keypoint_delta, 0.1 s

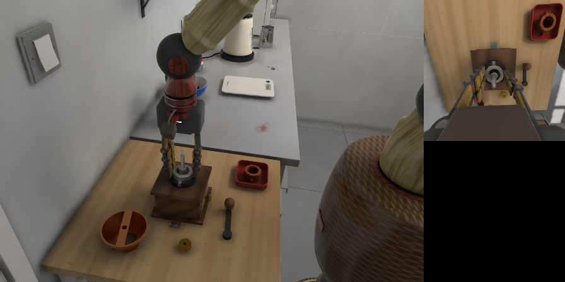R -47 487 574, 1 100 6, 99 0 -17, 46. Camera 608, 3 58 81, 100 -4 0

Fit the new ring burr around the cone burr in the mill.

R500502501489501501511501497
